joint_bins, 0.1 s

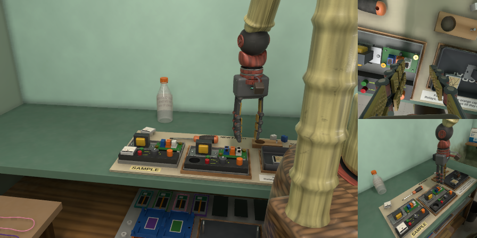R joints -1 18 42 96 -1 25 9, 527 10 980, -1 -1 -100, -12 -99 1, 46. Torso joints 395. Base. Camera -277 392 1375, 91 -19 -37, -21 -98 -1

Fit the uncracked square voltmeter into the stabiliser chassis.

122 133 125 121 128 133 122 96 128 128 128 128
